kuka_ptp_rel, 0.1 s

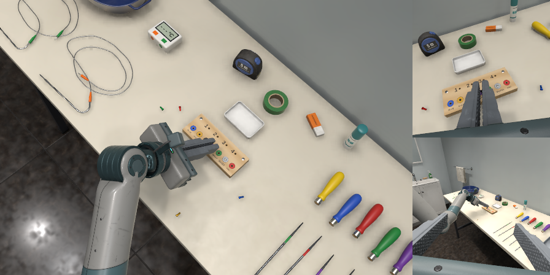R joints 47 23 -26 94 -71 83 -37, 596 -19 402, -18 95 -27, 97 13 -21, 128. L joints 28 -1 78 101 11 -70 125, 501 704 58, 65 44 -62, 53 -84 -4, 5. Torso joints 827. Camera 440 331 934, 5 41 -91, 100 2 7

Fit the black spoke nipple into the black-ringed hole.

R: PTP_REL {A1 -0.03, A2 -0.01, A3 -0.01, A4 -0.03, A5 -0.02, A6 0.00, A7 -0.05}
L: PTP_REL {A1 -1.83, A2 0.01, A3 0.56, A4 -3.32, A5 9.50, A6 4.65, A7 -6.35}
L: GRIP(6.1)
